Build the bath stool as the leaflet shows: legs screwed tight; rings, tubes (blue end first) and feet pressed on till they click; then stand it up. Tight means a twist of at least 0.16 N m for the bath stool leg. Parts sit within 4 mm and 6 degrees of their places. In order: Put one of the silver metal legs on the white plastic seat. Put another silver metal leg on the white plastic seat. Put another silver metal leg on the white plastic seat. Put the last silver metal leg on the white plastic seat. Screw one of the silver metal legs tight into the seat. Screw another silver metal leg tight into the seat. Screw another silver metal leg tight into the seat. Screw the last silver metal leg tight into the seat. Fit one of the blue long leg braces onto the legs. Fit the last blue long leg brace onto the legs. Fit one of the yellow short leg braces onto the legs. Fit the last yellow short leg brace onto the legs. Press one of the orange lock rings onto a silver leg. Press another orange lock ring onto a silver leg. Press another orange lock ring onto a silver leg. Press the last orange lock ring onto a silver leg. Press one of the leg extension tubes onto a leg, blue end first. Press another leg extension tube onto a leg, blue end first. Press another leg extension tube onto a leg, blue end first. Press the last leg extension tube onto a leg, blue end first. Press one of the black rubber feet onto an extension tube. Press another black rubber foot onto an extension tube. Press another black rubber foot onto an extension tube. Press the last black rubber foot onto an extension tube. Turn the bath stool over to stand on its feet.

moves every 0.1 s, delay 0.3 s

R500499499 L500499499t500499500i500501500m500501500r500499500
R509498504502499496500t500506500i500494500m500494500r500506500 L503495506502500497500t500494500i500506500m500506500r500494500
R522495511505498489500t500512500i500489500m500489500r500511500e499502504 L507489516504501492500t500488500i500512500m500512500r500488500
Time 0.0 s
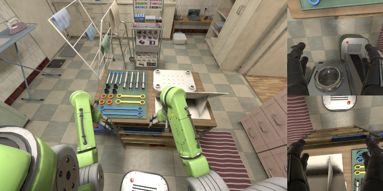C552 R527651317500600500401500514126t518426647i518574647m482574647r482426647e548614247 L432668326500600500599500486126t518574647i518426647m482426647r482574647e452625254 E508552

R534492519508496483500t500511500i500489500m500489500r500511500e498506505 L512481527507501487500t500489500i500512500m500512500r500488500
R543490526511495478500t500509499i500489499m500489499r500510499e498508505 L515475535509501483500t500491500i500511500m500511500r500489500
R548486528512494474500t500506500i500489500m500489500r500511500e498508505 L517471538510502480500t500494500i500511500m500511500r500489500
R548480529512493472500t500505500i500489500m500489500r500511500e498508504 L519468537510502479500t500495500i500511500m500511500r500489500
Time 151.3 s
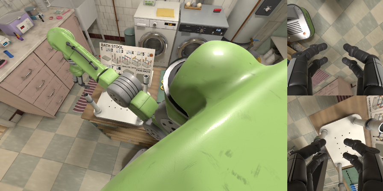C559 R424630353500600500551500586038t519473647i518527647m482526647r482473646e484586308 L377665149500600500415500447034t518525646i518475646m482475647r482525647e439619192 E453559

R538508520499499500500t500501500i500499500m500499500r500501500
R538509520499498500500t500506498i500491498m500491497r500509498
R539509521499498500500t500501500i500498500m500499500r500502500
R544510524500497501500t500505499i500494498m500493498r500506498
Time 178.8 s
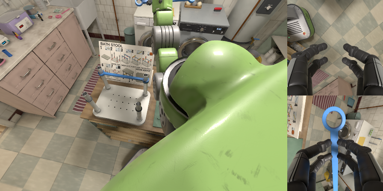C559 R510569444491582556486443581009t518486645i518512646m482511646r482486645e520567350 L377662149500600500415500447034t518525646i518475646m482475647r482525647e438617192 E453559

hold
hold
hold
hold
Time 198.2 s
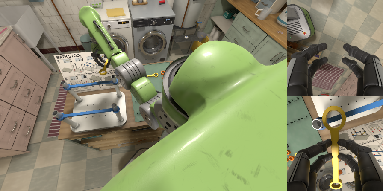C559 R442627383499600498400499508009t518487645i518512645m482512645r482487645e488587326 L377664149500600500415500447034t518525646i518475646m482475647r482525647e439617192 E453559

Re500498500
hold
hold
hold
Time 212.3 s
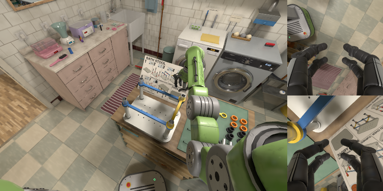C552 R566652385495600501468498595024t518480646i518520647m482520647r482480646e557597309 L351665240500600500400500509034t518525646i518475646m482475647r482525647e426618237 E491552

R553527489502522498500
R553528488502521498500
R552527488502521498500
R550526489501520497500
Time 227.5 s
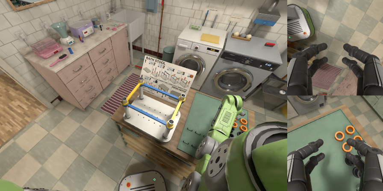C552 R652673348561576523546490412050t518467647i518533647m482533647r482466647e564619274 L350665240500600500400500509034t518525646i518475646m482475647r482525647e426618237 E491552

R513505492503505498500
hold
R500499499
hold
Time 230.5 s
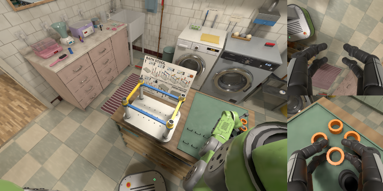C552 R665697341568571520528500404027t518478646i518521645m482527646r482474646e571627277 L350665240500600500400500509034t518525646i518475646m482475647r482525647e426618237 E491552

R500498499
R500484500r500501500
R498468501500499501500m500498500
R492462503500497502500
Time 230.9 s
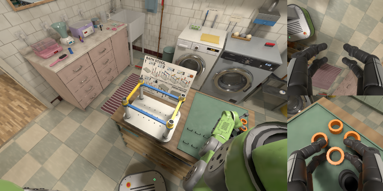C552 R665696341568571520528500404037t518474646i518526647m482528647r482472647e571627276 L350665240500600500400500509034t518525646i518475646m482475647r482525647e426618237 E491552

R486464506499494502500
R478466510498490503500
R470469514498488504500r500502499
R461471519497485505500
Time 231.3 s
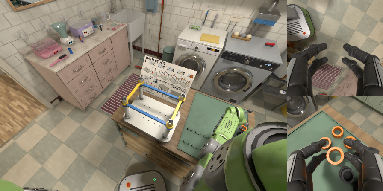C552 R662682342566572523533500406037t518474646i518527647m482527647r482472647e567624274 L350665240500600500400500509034t518525646i518475646m482475647r482525647e425618237 E491552

R453472523497483506500
R448474524498483506500
R447477524498483505500m500498499r500502500
R447478524498482505500
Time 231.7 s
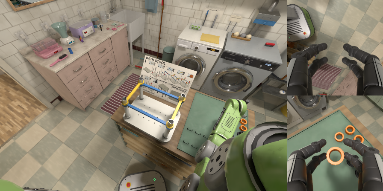C552 R648671349557576532550499413037t518473646i518527647m482527647r482473647e563621271 L350665240500600500400500509034t518525646i518475646m482475647r482525647e426618237 E491552

R446479524498481505500e492495500
R445480524498481505500e493499501
R445481524499481504500r500503499
R446481523499481504500
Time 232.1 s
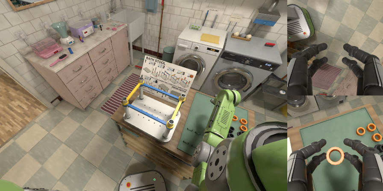C552 R625661360542580542570501429037t518473646i518527647m482527647r482473647e558617269 L350665240500600500400500509034t518525646i518475646m482475647r482525647e426618237 E491552

R445481522499481504500m500498500
R444480521500480504500m500497500r500503500
R445480521500479503500
R445480520500479503500
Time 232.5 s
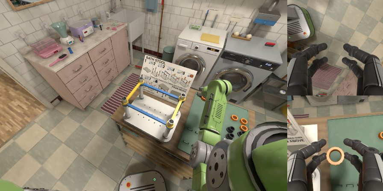C552 R600652371525583550587503451037t518473646i518527647m482527646r482473646e555615270 L350664240500600500400500509034t518525646i518475646m482475647r482525647e426618237 E491552

R444480519501479503500
R444479518501479503500m500497499
R443479517501478503500
R444479517502477503500
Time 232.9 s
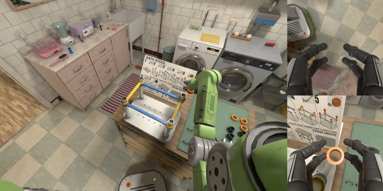C552 R572642381504583555598506483037t518473646i518527647m482527647r482473647e552610274 L350664240500600500400500509034t518525646i518475646m482475647r482525647e426618237 E491552

R443478516503477503500r500503499
R443479515503477502500
R443479514504476502500
R443479513504475502500
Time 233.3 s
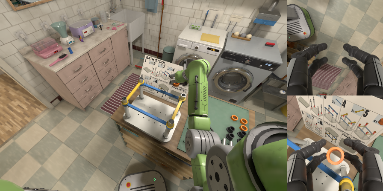C552 R550635388486582555599509511037t518473646i518527647m482527647r482473647e550607280 L350664240500600500400500509034t518525646i518475646m482475647r482525647e426618237 E491552

R444481513505475502500
R448484512506475502500
R453488510506476503500m500496499
R459493508505479503500
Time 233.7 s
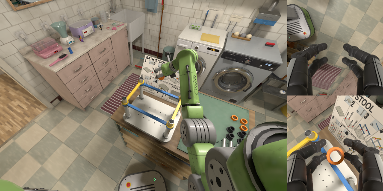C552 R525626394466579551589509546037t518473646i518527647m482527647r482473647e547602288 L350664240500600500400500509034t518525646i518475646m482475647r482525647e426618237 E491552

R465498506506480502500
R470507505506480502500
R475516504506481502500
R485522502504487502500
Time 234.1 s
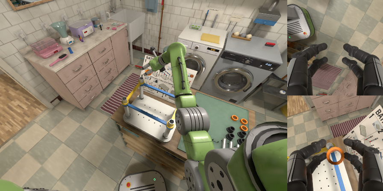C552 R504622398448575542568506573037t518473646i518527647m482527646r482473647e543599298 L351664240500600500400500509034t518525646i518475646m482475647r482525647e426618237 E491552

R494522501502494501500
R500514500m500497500
R501504499
hold
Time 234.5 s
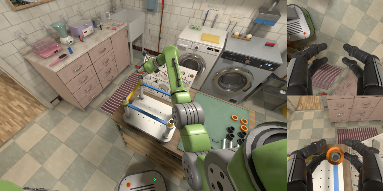C552 R495629400438571534549502587037t518473646i518527647m482527646r482473647e541600303 L351664240500600500400500509034t518525646i518475646m482475647r482525647e426618236 E491552

hold
hold
Rr500503499
Rm500496499
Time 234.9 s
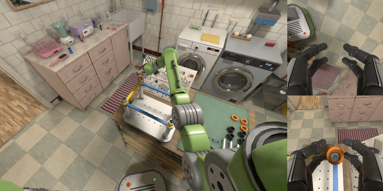C552 R494632400438571534549501587037t518473646i518527647m482527647r482473647e541602304 L351664240500600500400500509034t518525646i518475646m482475647r482525647e426618237 E491552

hold
R502499498
hold
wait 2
R500502499501500501500
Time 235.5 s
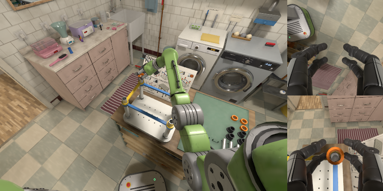C552 R495632400438571534549501587037t518473646i518527647m482527647r482473646e541602303 L351664240500600500400500509034t518525646i518475646m482475647r482525647e426618236 E491552

R500505498502500501500
R501505498
R501502499
R501504499
R501505499
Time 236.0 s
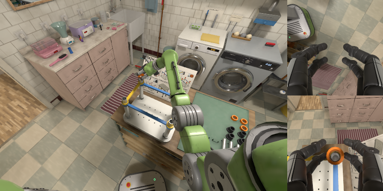C552 R494633400438570535549501587037t518473646i518527647m482527647r482473646e542603302 L351664240500600500400500509034t518525646i518475646m482475647r482525647e426618236 E491552

R501505499m500497499r500504500
R501504499
hold
hold
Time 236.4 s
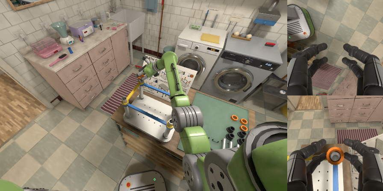C552 R494635400438570535549500587037t518473646i518527647m482527647r482473646e542604302 L351664240500600500400500509034t518525646i518475646m482475647r482525647e426618237 E491552

Rr500504499
hold
R501500499
R501504499
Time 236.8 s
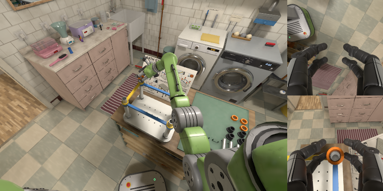C552 R494636400438570535549500587037t518473646i518527647m482527646r482473647e542604302 L351664240500600500400500509034t518525646i518475646m482475647r482525647e426618237 E491552

R501509499
R501512499
R501511499t500497501i500503500m500499500r500501499
R501506499t500495500i500505500m500502500r500498499
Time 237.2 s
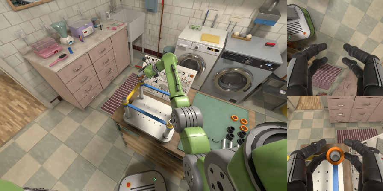C552 R494637400438570535549500587037t518473646i518527647m482527646r482473647e542605302 L351664240500600500400500509034t518525646i518475646m482475647r482525647e426618237 E491552

Rm500503500r500497499
Rm500504500r500497500
Rr500497500
hold
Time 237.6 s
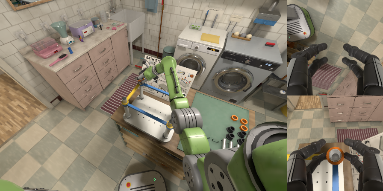C552 R494641400437570535549500587041t518471647i518529647m482527647r482473646e542607301 L351664240500600500400500509034t518525646i518475646m482475647r482525647e426618237 E491552

R502498499
R502492499
R502487499
R501490499
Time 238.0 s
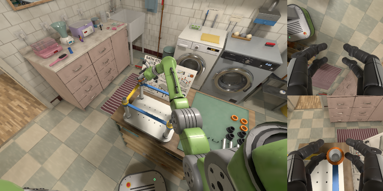C552 R494641400438570535549500587047t518469646i518531647m482531647r482469646e542607301 L351664240500600500400500509034t518525646i518475646m482475647r482525647e426618237 E491552

hold
R501499499
R501499499t500503500i500497499m500497500r500502500
Rt500508500i500491499m500492500r500508500
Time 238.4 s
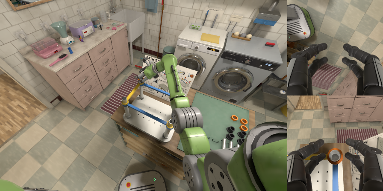C552 R494638400438570535549500587047t518468646i518531647m482531647r482469646e542605302 L351664240500600500400500509034t518525646i518475646m482475647r482525647e426618237 E491552

Rt500512500i500488500m500488500r500511501
Rt500511500i500489500m500489500r500511500
Rt500504499i500494499m500493499r500506499
Rt500514495i500479492m500478492r500521492
Rt500522490i500469484m500467483r500533484
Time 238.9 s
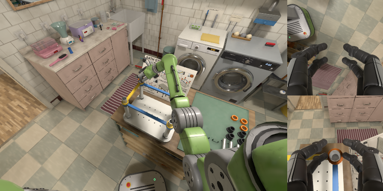C552 R494638400438570535549500587029t518478647i518523647m482523647r482476647e542605302 L351664240500600500400500509034t518525646i518475646m482475647r482525647e426618237 E491552

Ri500472485m500466482r500534483
R501501499t500508496i500488494m500469485r500531486
R501505499t500490505i500515507m500497500r500505500
R501511499t500489505i500516507m500496500
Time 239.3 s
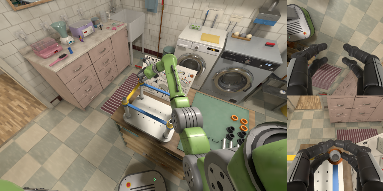C552 R494638400438570535549500587000t518492642i518503640m482521647r482478647e542605302 L351664240500600500400500509034t518525646i518475646m482475647r482525647e426618237 E491552

R502516499t500490504r500506500
R501520499m500495499r500507499
R501521499i500502501m500494499r500508499
Rt500501500m500493499
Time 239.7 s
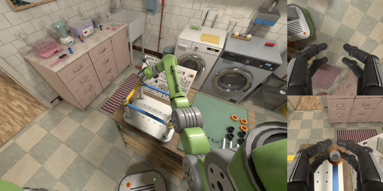C552 R494638401437569536549499587014t518484646i518514645m482521647r482478647e542606303 L350664241500600500400500509034t518525646i518475646m482475647r482525647e426618237 E491552

Rt500501500r500509499
Ri500499500m500491499
R501519500t500496500i500503500m500495499r500506500
R501514500t500494500i500506500m500498499r500503500
R501508500t500494500r500502500
R501504500m500498499
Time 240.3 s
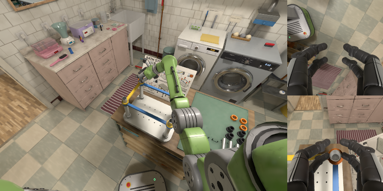C552 R494638401437569536549499587020t518482647i518518647m482521647r482479647e542606303 L350665241500600500400500509034t518525646i518475646m482475647r482525647e426618238 E491552

R501500500m500499499r500501499
R501498499r500500499
R502495499
R503482498m500501500
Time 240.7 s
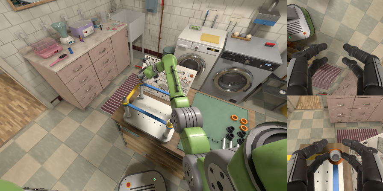C552 R494638400438570535549500587031t518476647i518524647m482522646r482479647e542605302 L351664241500600500400500509034t518525646i518475646m482475647r482525647e426618237 E491552

R506470498499503500500t500498500i500502500m500505501r500497500
R519469495497512499500t500492500i500508500m500511501r500490500
R535475490494520499500t500491500i500509500m500511501r500489501
R548487487493524499500r500491500
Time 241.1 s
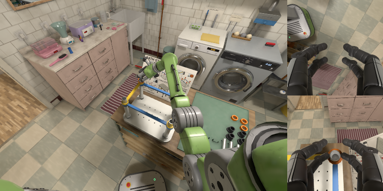C552 R495635399438570535549500587032t518476647i518524647m482521646r482478646e542604302 L351664240500600500400500509034t518525646i518475646m482475647r482525647e426618236 E491552

R556498486493525498500e511510478 Le500499500
R559507486493525498500r500498500
R559512486494523498500
R558515485495521499500
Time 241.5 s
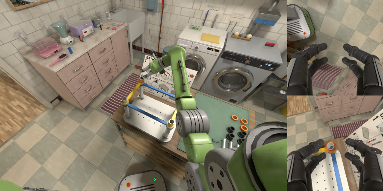C552 R511625396451574546573506568049t518467647i518533647m482532647r482468647e546603293 L351664240500600500400500509034t518525646i518475646m482475647r482525647e426617237 E491552

R557516485495521499500
R556516484496520498500
R556517483496520498500
R556518483496520499500
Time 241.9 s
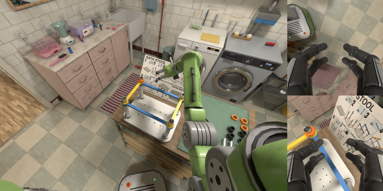C552 R536629390469579553591510539051t518467647i518533647m482533647r482467647e550605283 L350663240500600500400500509034t518525646i518475646m482475647r482525647e426617237 E491552

R557518483497519499500
R556518483497519499500
R555518482497520499500
R555518481498519498500
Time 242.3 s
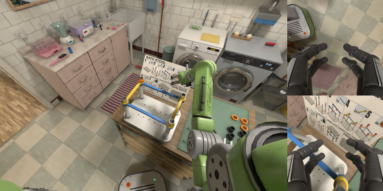C552 R558636384484582555599510514051t518467647i518533647m482533647r482467647e552607278 L350663240500600500400500509034t518525646i518475646m482475647r482525647e426617237 E491552

R555518480498519498500
R554519479498519498500
R554519479498519498500
R553519478498519498500
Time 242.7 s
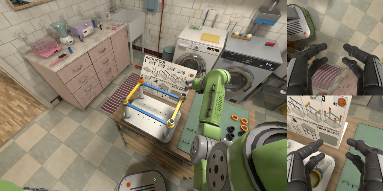C552 R585645376502584554598509482051t518467647i518533647m482533647r482467647e556610272 L350663240500600500400500509034t518525646i518475646m482475647r482525647e426617237 E491552

R553518478499519498500
R553519477499519498500
R553519477499518498500
R553519477500518498500
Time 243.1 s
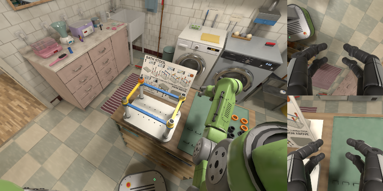C552 R606652368516585549591507458051t518467647i518533647m482533647r482467647e558612271 L350663240500600500400500509034t518525646i518475646m482475647r482525647e426617237 E491552

R553519476500518497500
R552519475499518497500
R552518476499518497500
R549517477500517497500
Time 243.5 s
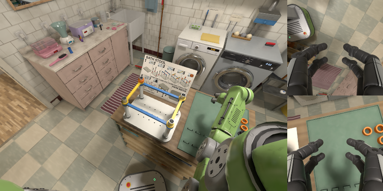C552 R629660358530585542576505435051t518467647i518533647m482533647r482467647e562614272 L350663240500600500400500509034t518525646i518475646m482475647r482525647e426617237 E491552

R545516478500515497500
R539514480500513497500
R535512483500512497500
R537512482500512497500
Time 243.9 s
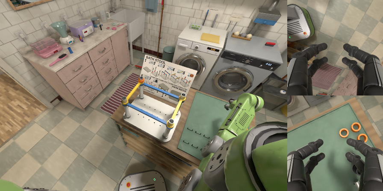C552 R654669346544585531555502416051t518467647i518533647m482533647r482467647e571616275 L350663240500600500400500509034t518525646i518475646m482475647r482525647e425617237 E491552

R540513480500513497500
R535512482500512497500
R526509487500509497500
R514505493
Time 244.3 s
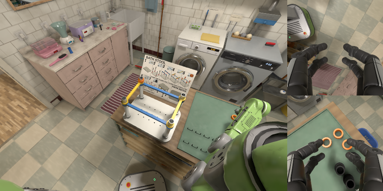C552 R668673339550583523541501409051t518467647i518533647m482533647r482467647e577616277 L350663240500600500400500509034t518525646i518475646m482475647r482525647e425617237 E491552

hold
hold
hold
hold
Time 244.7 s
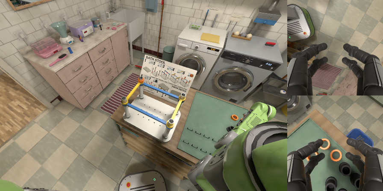C552 R680678334555582516528500404051t518467647i518533647m482533647r482467647e583616279 L350663240500600500400500509034t518525646i518475646m482475647r482525647e425617237 E491552

hold
R500500499
R499500499
hold
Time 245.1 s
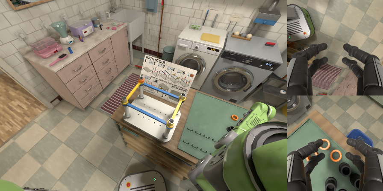C552 R680677334556581516528500404051t518467647i518533647m482533647r482467647e583616279 L350663240500600500400500509034t518525646i518475646m482475647r482525647e426617237 E491552

hold
hold
R500512499
R499526499501501501500
R499530499
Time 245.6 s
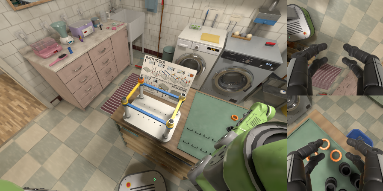C552 R680678333556581516528499404051t518467647i518533647m482533647r482467647e583616279 L350663240500600500400500509034t518525646i518475646m482475647r482525647e425617237 E491552

R500527499
R500525499
R499521499
R499512498
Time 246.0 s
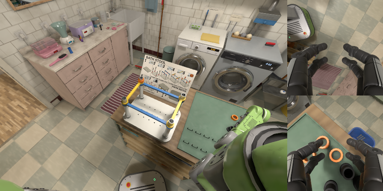C552 R680688333555582516527500404051t518467647i518533647m482533647r482467647e585619280 L350663240500600500400500509034t518525646i518475646m482475647r482525647e425617237 E491552

hold
Rm500501500
Rt500503500i500497500m500497500r500503500
Rt500505500i500495500m500495500r500505500
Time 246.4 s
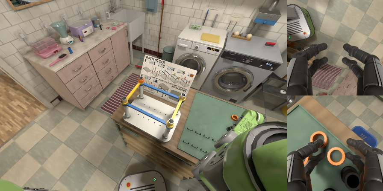C552 R680695333555582516528500404051t518467647i518533647m482533647r482467647e585620280 L350663240500600500400500509034t518525646i518475646m482475647r482525647e425617237 E491552

Rt500505500i500495500
Rt500504500i500495500m500495500r500505500
Rt500507499i500490498m500490498r500510498
Rt500514496i500480494m500480494r500520494
